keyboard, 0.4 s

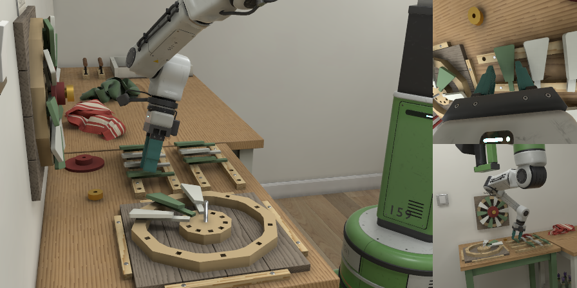R -144 437 1080, -20 93 -30, -26 24 94, 44. Base. Camera 483, 1 33 94, 100 -2 0

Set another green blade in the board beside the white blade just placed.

> a1 f15 x34
